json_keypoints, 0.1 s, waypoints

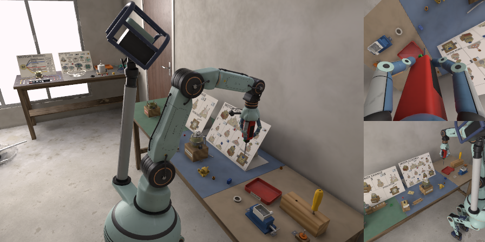R 444 -71 292, 1 -1 -100, 93 37 0, 40, tips 0 -30 146, 21 13 146, -25 15 147. Base. Camera -450 -710 865, 54 72 -43, 80 -60 1
{"arm": {"points": [443.1, -69.5, 412.0, 416.5, -81.7, 291.8, 471.8, -59.6, 292.1], "thumb": [0.0, -29.7, 146.4], "index": [20.6, 13.1, 145.8], "middle": [-25.2, 15.1, 146.7]}, "base": [0.0, 0.0, 0.000]}

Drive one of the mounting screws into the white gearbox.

{"arm": {"points": [443.7, -34.8, 426.0, 424.0, -43.5, 305.8, 465.6, -26.6, 306.1], "thumb": [0.0, -4.0, 135.7], "index": [-5.5, -2.8, 129.5], "middle": [4.6, -7.3, 128.6]}, "base": [0.1, 0.3, 0.000]}
